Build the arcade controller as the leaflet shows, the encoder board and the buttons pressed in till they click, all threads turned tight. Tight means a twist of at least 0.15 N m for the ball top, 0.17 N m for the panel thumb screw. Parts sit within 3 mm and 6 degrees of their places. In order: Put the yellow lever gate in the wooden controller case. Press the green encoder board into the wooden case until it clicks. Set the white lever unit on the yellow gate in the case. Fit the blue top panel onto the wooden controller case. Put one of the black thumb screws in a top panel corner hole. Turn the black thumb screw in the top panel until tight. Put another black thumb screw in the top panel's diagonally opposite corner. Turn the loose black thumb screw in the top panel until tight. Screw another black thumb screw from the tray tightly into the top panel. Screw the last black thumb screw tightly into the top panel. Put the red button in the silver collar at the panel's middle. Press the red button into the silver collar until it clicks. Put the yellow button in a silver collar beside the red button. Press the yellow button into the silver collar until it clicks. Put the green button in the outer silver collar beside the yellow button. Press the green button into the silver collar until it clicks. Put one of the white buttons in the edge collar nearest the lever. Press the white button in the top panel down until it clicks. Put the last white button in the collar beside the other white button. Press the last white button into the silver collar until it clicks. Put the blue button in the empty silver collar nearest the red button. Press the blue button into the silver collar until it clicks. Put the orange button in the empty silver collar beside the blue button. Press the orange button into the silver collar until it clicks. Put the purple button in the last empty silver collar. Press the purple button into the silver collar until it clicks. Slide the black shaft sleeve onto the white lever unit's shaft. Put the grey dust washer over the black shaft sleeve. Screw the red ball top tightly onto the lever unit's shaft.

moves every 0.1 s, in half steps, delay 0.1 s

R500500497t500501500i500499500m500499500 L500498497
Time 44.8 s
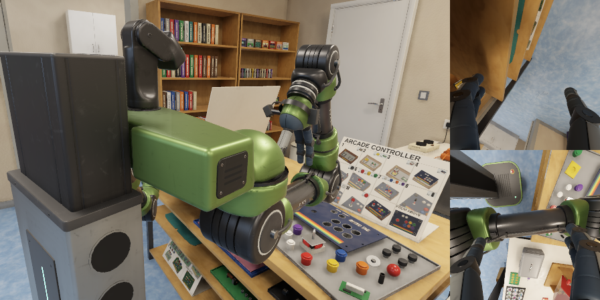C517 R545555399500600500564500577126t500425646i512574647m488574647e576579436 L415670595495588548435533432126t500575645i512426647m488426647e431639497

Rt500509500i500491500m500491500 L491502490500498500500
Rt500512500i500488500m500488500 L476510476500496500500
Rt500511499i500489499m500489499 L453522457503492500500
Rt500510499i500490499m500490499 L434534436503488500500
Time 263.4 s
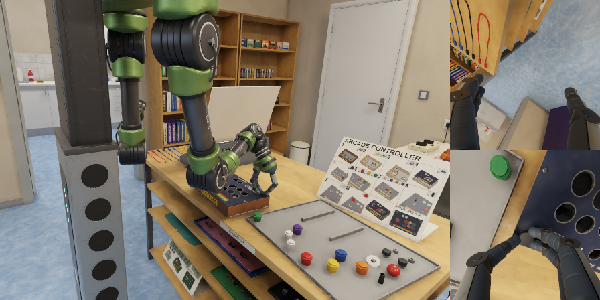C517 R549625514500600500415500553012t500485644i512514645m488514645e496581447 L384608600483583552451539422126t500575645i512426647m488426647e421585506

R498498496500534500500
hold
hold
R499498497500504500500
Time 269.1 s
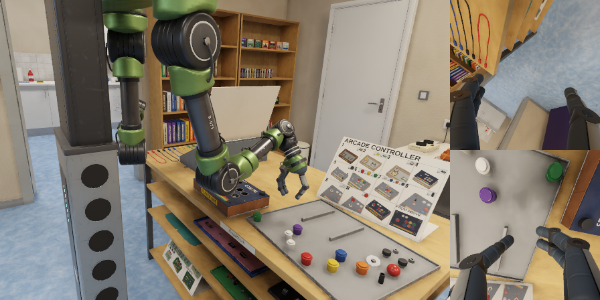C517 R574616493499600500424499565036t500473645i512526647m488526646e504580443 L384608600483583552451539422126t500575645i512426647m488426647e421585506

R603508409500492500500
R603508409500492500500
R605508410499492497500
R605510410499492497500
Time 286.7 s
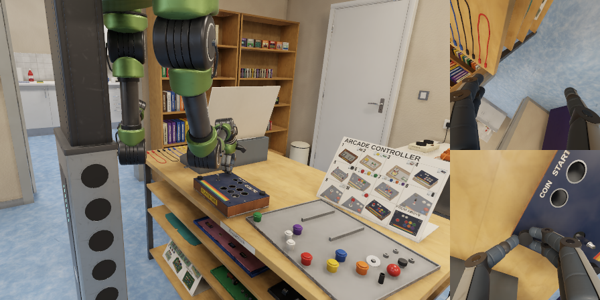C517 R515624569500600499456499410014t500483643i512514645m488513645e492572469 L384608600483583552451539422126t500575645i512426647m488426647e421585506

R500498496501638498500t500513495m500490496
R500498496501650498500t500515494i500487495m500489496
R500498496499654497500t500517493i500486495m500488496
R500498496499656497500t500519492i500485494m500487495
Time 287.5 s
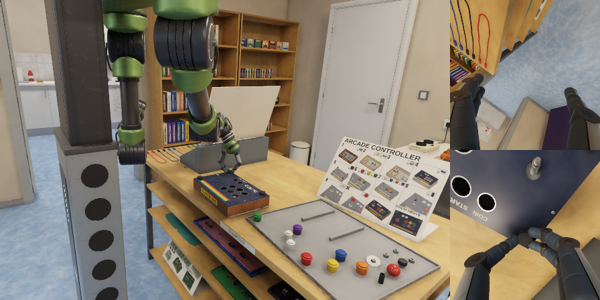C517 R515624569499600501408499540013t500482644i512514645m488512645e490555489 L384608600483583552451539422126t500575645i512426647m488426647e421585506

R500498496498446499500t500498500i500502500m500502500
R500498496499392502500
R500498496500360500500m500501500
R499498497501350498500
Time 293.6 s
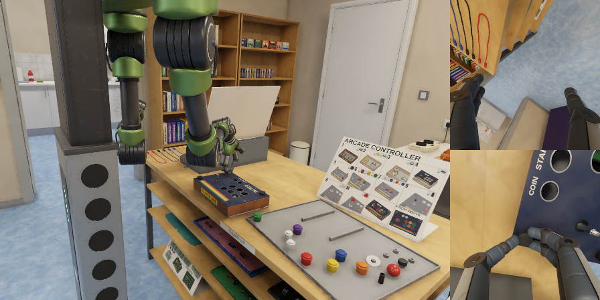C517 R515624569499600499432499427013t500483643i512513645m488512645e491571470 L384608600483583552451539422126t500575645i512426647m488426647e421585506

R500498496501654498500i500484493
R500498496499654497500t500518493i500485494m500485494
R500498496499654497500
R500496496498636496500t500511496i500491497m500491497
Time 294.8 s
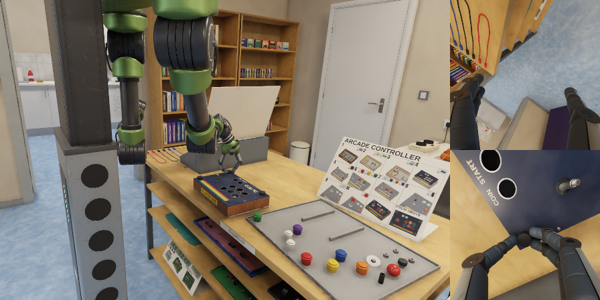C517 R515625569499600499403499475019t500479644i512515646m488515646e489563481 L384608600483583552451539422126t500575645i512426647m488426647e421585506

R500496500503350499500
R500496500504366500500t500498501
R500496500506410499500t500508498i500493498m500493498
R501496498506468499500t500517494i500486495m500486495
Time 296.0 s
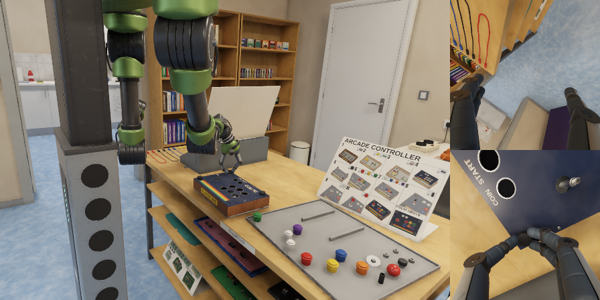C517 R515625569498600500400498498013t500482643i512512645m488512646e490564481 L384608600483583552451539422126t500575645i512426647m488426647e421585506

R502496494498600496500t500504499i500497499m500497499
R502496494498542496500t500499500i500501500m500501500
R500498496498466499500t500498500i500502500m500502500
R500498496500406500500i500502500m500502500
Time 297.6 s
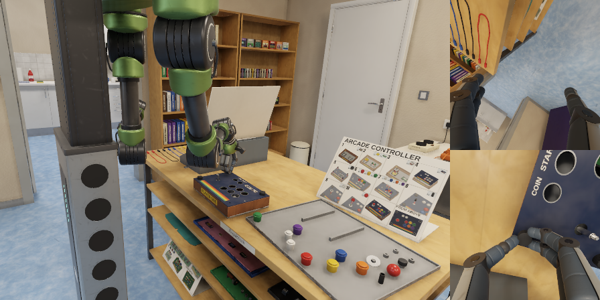C517 R515625569500600499438499422013t500482643i512512645m488512645e491571469 L384608600483583552451539422126t500575645i512426647m488426647e421585506

R500498496501652498500m500485494
R500496496501656498500
R500496496499656497500
R502496494499650497500
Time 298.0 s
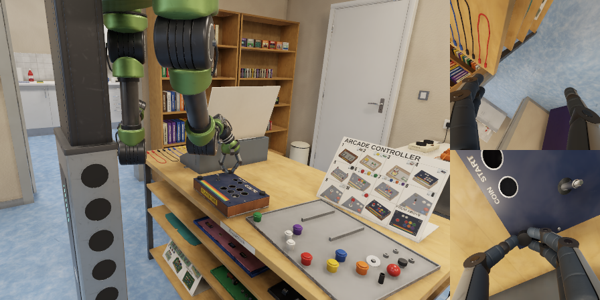C517 R515625569498600500400498493012t500482643i512512645m488511645e489564480 L384608600483583552451539422126t500575645i512426647m488426647e421585506

R500496493498612496500t500518493i500486494m500487494
hold
R500496493497526498500t500517493
hold
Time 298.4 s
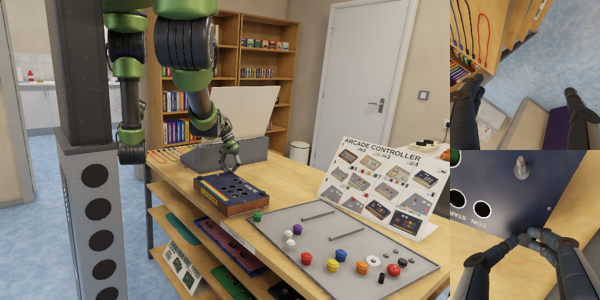C517 R515625569500600501413500550013t500482643i512512645m488512645e491552492 L384608600483583552451539422126t500575645i512426647m488426647e421585506

Rt500516494i500487495m500487495
hold
Rt500509497i500492497m500493497
R502498494500496500500t500501500i500499500m500499500
R502500497500474500500t500499500i500501500m500501500
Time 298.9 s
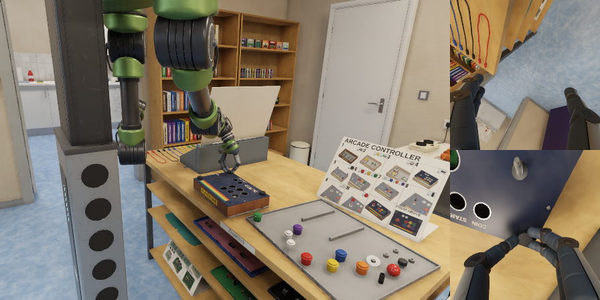C517 R515624569500600500414500551013t500482644i512513646m488512646e491551494 L384608600483583552451539422126t500575645i512426647m488426647e421585506

R502500497499428502500t500498500i500502500m500502500
R502500497499386502500m500501499
R500500496500358500500
R502498497501348498500i500499499
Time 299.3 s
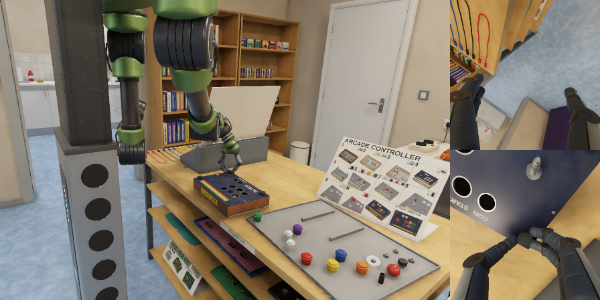C517 R515625569499600500403499525018t500480644i512516646m488514646e490556488 L384608600483583552451539422126t500575645i512426647m488426647e421585506

R501498498503346499500
R501496498503346499500
R501496498504348498500
R502496501506368499500t500497501i500503501m500503501
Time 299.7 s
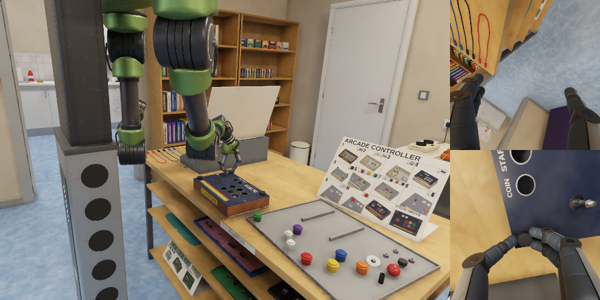C517 R515625569498600498417498445018t500479644i512515645m488515645e490568474 L384608600483583552451539422126t500575645i512426647m488426647e421585506

R502496501506412499500t500505499i500497499m500497499
R502496501506474499500t500515495i500489497m500490497
R501498498503546499500t500522490i500483493m500483493
R499498497500600500500t500519491i500484493
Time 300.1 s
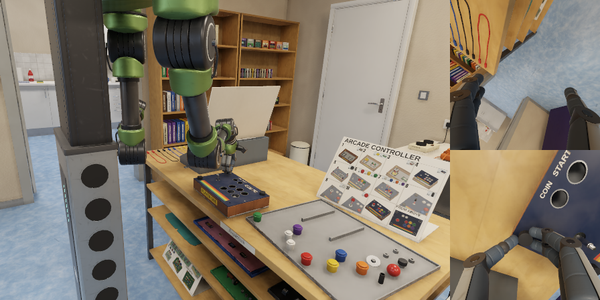C517 R515625569500600499460499409015t500482643i512514645m488514645e492572469 L384608600483583552451539422126t500575645i512426647m488426647e421585506

R500498496500634500500t500519491i500483493m500483493
R500496496501648498500t500519492
R500496496502654497500i500484494
R500496496499654497500
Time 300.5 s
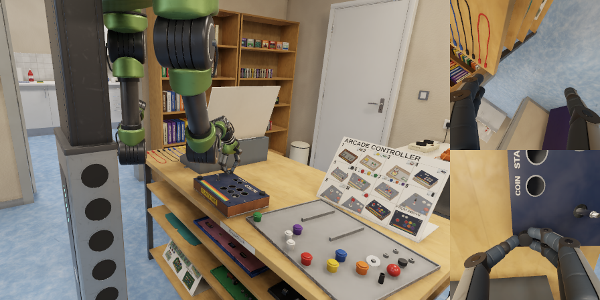C517 R515625569498600499414498449012t500483643i512513645m488513645e490568474 L384608600483583552451539422126t500575645i512426647m488426647e421585506

R500496496499654497500
R500496496498640496500t500513495i500490496m500490496
R500496496498596496500t500503499i500498499m500498499
R500496496498534499500t500499500i500501500m500501500
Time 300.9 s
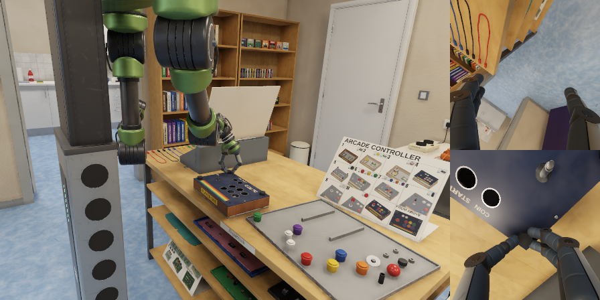C517 R515625569499600501405499530013t500483643i512513645m488513645e490556489 L384608600483583552451539422126t500575645i512426647m488426647e421585506

R501498498500458500500t500498500i500502500m500502500
R501498498500400500500
R499498497500366500500
R500498496501352498500
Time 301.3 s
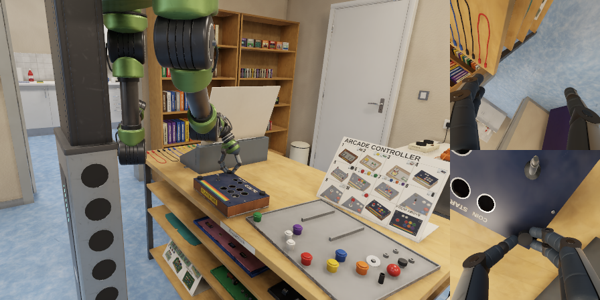C517 R515625569499600500404499527018t500480644i512516646m488515645e490556488 L384608600483583552451539422126t500575645i512426647m488426647e421585506

R499498497501348498500
R501498498501348498500
R501498498503350499500
R501496498503362499500t500496502i500502501m500503501
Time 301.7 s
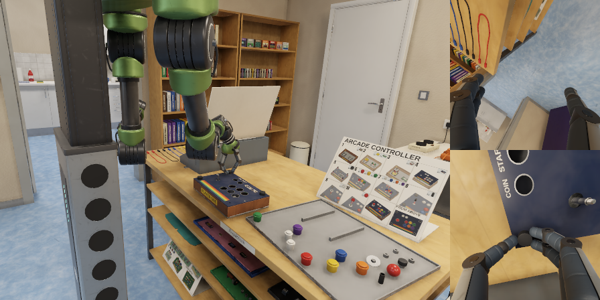C517 R515625569499600499415498447018t500480644i512516645m488516645e490568475 L384608600483583552451539422126t500575645i512426647m488426647e421585506

R501496498506406499500t500504499i500496499m500497499
R501496498504462498500t500514495i500489496m500489496
R499498497503534499500t500523490i500482493m500482493
R499500497500590500500t500519492
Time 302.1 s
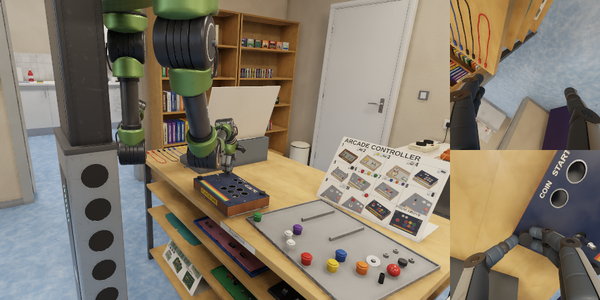C517 R515624569500600500459500409015t500482643i512515645m488514645e492572468 L384608600483583552451539422126t500575645i512426647m488426647e421585506

R499498497500628500500t500519492m500484494
R500498496500646500500
R500498496501654498500
R500498496499656497500
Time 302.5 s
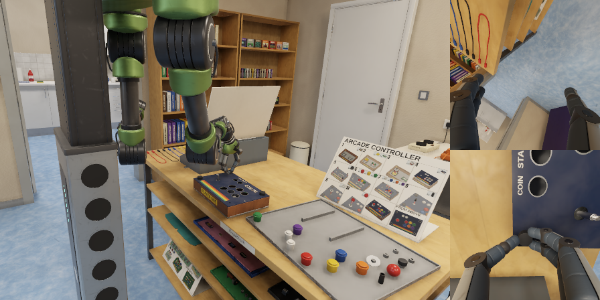C517 R515625569499600499417499445013t500483643i512513645m488513645e490569474 L384608600483583552451539422126t500575645i512426647m488426647e421585506

R500498496499656497500
R500498496498646496500t500514494i500488495m500489495
R500498496498606496500t500505499i500496499m500496499
R500496496497550498500t500499500i500501500m500501500
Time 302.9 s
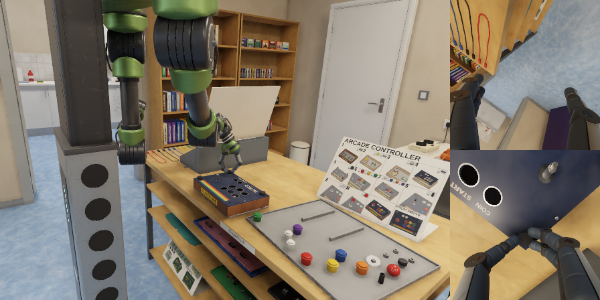C517 R515625569499600501404499526013t500483643i512513645m488513645e490557488 L384608600483583552451539422126t500575645i512426647m488426647e421585506

R500498496498474499500t500498500i500502500m500502500
R500498496500412500500
R499498497500370500500
R500498496500352500500
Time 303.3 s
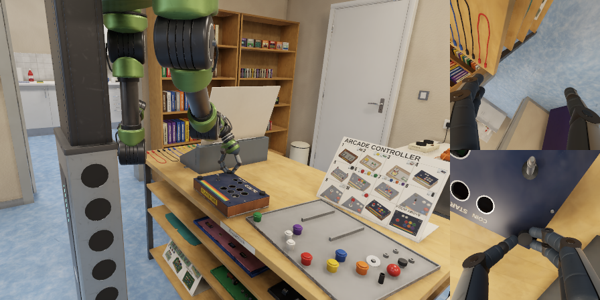C517 R515625569500600500408500538017t500480643i512515645m488515645e490555489 L384608600483583552451539422126t500575645i512426647m488426647e421585506

R499498497501348498500
R501498498501348498500
R501498498503350499500
R501498498503356499500t500496502i500500501m500500502
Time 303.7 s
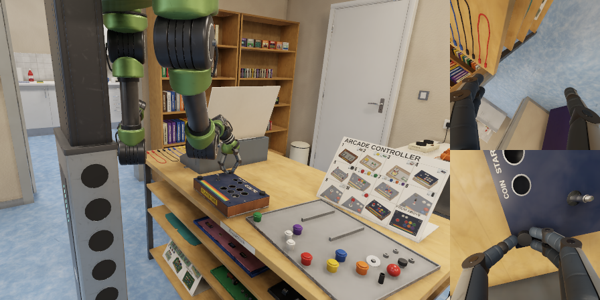C517 R515625569499600499413498451018t500480643i512515645m488515645e490568475 L384608600483583552451539422126t500575645i512426647m488426647e421585506

R501496498506396499500t500504500i500497500m500497500
R501496498506448499500t500514495i500489496m500490496
R501498498503520499500t500523489i500482492m500483492
R501498498500580500500t500516493i500485494m500487494
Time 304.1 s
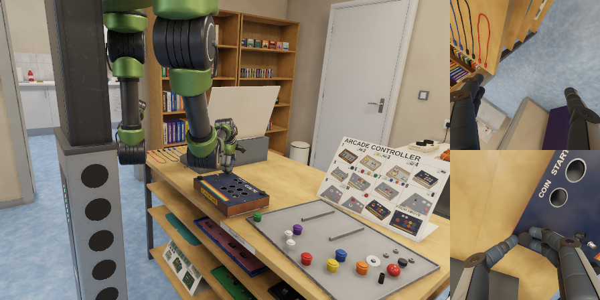C517 R515624569500600500459500409015t500482644i512515646m488514645e492572468 L384608600483583552451539422126t500575645i512426647m488426647e421585506

R500498496500624500500t500517493i500485494m500486494
R500498496500644500500t500518493i500484494m500485494
R500498496501652498500t500519492i500483493m500484494
R500496496499654497500m500485494
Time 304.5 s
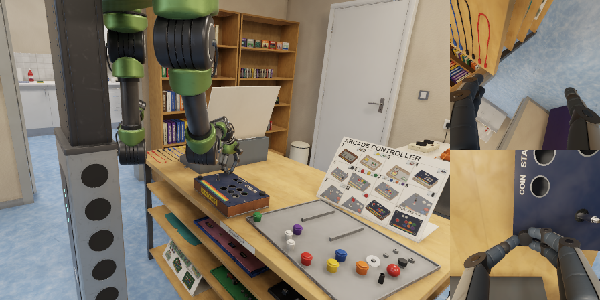C517 R515625569499600499419499442013t500483643i512513645m488512645e490569473 L384608600483583552451539422126t500575645i512426647m488426647e421585506

R500496496499656497500
R500496496498652496500t500516494i500487495m500488495
R500496493498614496500t500507498i500494498m500495498
R500496493497562498500t500499500i500501500m500501500
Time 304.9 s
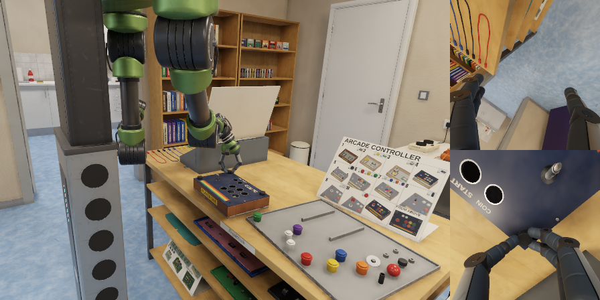C517 R515625569499600501403499523013t500483643i512513645m488512645e490558487 L384608600483583552451539422126t500575645i512426647m488426647e421585506

R500498496498488499500t500498500i500502500m500502500
R500498496499422502500
R500498496500376500500
R500498496500356500500
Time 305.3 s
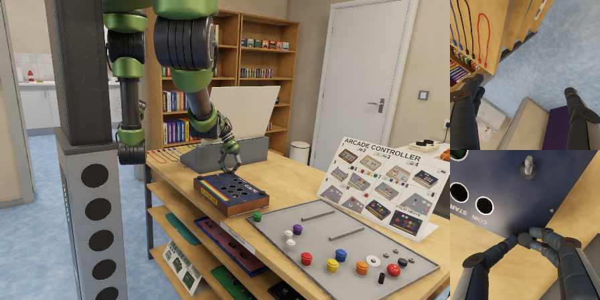C517 R515625569499600500406499534018t500480644i512515646m488514645e490555490 L384608600483583552451539422126t500575645i512426647m488426647e421585506

R499498497501348498500
R499498497501346498500
R500498500503348499500
R500496500504352500500t500496501i500501501m500501501
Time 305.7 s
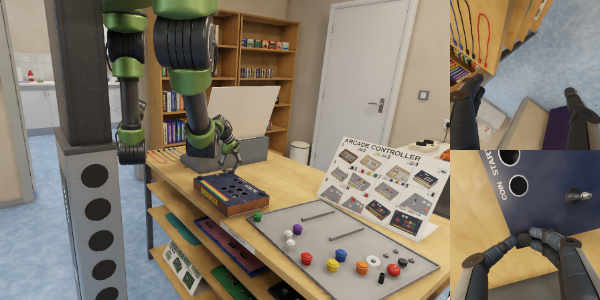C517 R515625569499600498411498455018t500479644i512515646m488515645e490567476 L384608600483583552451539422126t500575645i512426647m488426647e421585506

R500496500506388499500t500503500i500497500m500498500
Rt500513496i500490497m500491497
R501498498503506499500t500522491i500483493m500484493
R501498498500570500500t500517493i500485493m500487494
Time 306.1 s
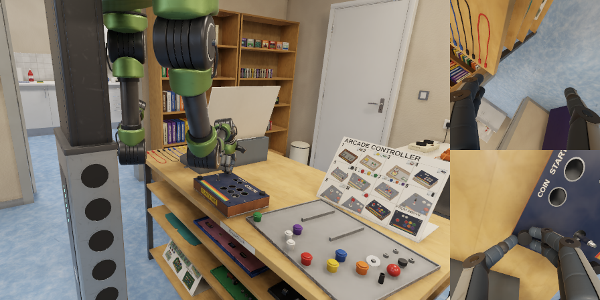C517 R515625569500600499459500409015t500481644i512515646m488513645e492572468 L384608600483583552451539422126t500575645i512426647m488426647e421585506

R500498496500616500500i500484494m500486495
R500498496500642500500t500517493i500485494
R500498496501652498500t500519492i500483493m500485494
R500498496501654498500i500484493
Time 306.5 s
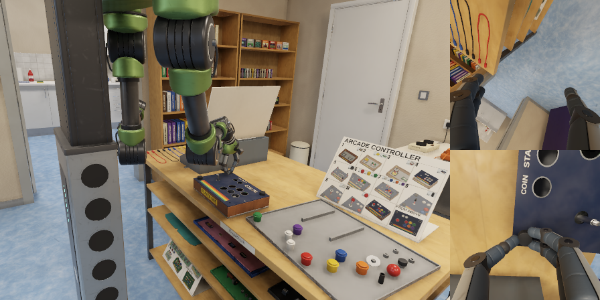C517 R515625569499600499421499438013t500482643i512513645m488512645e490569473 L384608600483583552451539422126t500575645i512426647m488426647e421585506

R500498496499654497500t500518492i500485493m500486494
R499498494499654497500t500517493i500486494m500487495
R500496493498626496500
R500496493497580498500m500488495
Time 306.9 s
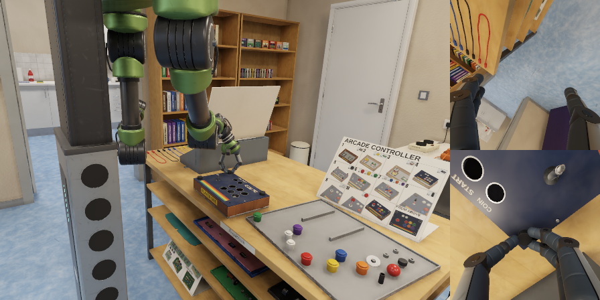C517 R515625569499600501402498519013t500482643i512513645m488511645e490558486 L384608600483583552451539422126t500575645i512426647m488426647e421585506

Rt500516494
R500496493i500487495
hold
hold
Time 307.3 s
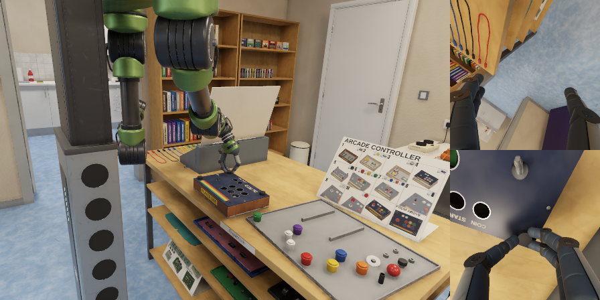C517 R515625569500600500414500551013t500482643i512513646m488512645e491551493 L384608600483583552451539422126t500575645i512426647m488426647e421585506

R502498494500498500500t500511496i500491496m500491496
R502498494500488500500t500503499i500497499m500497499
R500498496500448500500t500499500i500501500m500501500
R500498496500402500500t500497500i500501500m500502500
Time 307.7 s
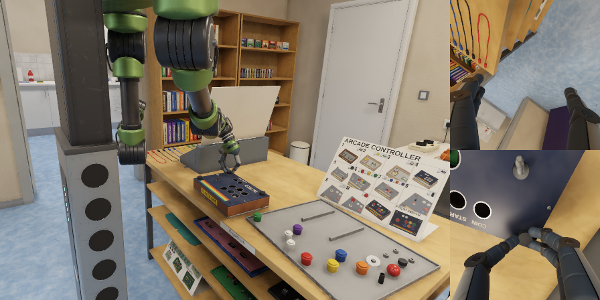C517 R515625569500600500413500549015t500482644i512515646m488513646e491551493 L384608600483583552451539422126t500575645i512426647m488426647e421585506

R499498497500368500500i500501500
R502498497501352498500
R502498497501346498500
R501498498502344497500
